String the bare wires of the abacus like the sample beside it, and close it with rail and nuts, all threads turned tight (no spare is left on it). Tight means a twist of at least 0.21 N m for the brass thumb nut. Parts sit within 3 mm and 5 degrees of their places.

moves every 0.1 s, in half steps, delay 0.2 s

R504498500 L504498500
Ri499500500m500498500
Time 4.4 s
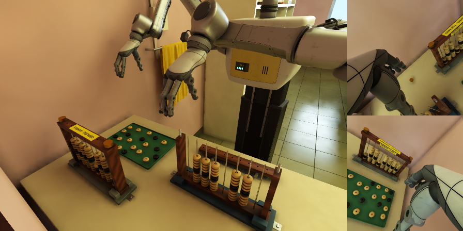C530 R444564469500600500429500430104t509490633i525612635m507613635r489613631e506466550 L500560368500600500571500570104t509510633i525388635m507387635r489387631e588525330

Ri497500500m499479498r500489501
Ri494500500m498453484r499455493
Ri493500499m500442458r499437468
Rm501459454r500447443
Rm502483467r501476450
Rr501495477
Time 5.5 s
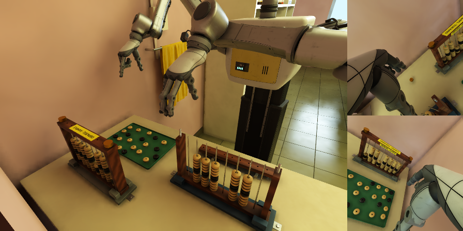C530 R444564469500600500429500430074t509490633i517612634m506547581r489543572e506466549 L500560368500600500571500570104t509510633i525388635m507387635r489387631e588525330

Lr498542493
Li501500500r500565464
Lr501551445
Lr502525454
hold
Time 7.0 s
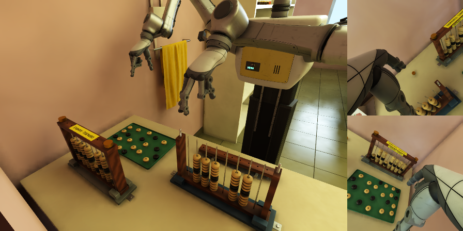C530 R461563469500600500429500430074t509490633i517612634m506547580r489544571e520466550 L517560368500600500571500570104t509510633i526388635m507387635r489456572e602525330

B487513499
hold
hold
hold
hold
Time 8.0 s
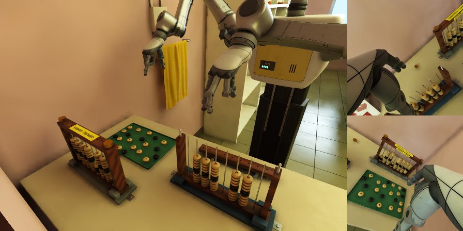C530 R473563469500600500429500430074t509490633i517612634m506547580r489544571e534466549 L529560368500600500571500570104t509510633i526388635m507387635r489456572e616525330

hold
hold
hold
R504502500
R502508500e494512497 L502498500e498504502
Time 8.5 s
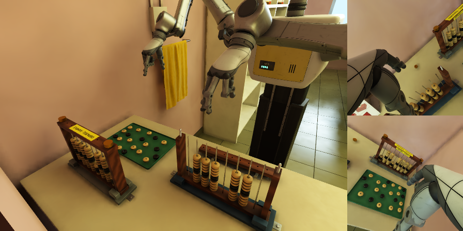C530 R473564469500600500429500430074t509490633i517612634m506547580r489544571e534466549 L529560368500600500571500570104t509510633i526388635m507387635r489456572e616525330

R502512500e496516496 Le498508502
R504516500e499518494 Le498510502
R504520500e496522496 Le498508502
R504526500e494528497 Le498510502
R504530500e496534498 Le498512504
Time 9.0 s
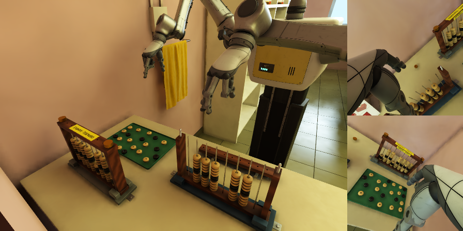C530 R473567469500600500429500430074t509490633i517612634m506547580r489544571e534469549 L529560368500600500571500570104t509510633i526388635m507387635r489456572e616526330

R504532500e496536498 L502496500e498516504
R504536500e496540496 Le498518504
R504538500e496542496 Le497516506
R504542500e496544498 L504498498e497518506
R504542500e494546499 Le497518506
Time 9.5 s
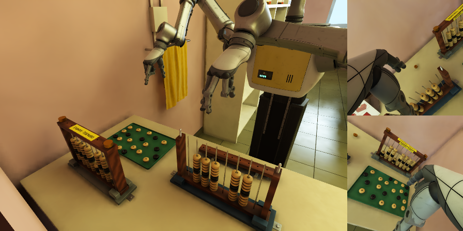C530 R473576469500600500429500430074t509490633i517612634m506547580r489544571e534477549 L529560368500600500571500570104t509510633i526388635m507387635r489456572e616529331

R504542500e492548501 Le497518506
R504544500e490550503 Le497518506
R504544500e490552503 Le497518508
R502544500e492550501 Le497520508
R502544500e494548499 Le497520508
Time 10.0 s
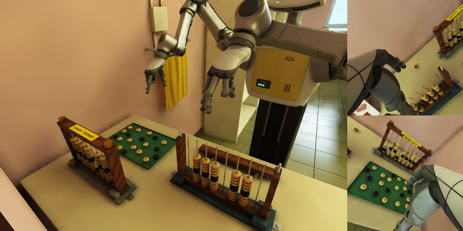C530 R473588469501600500429500430074t509490633i517612634m506547580r489544571e533489550 L529560368500600500571500570104t509510633i526388635m507387635r489456572e616533333

R504542500e496546498 Le497520508
R504540500e498542496 Le497520510
R504536500e501538492 Le497520510
R504532500e503534488 Le497520510
R504530500e503532492 Le497518510
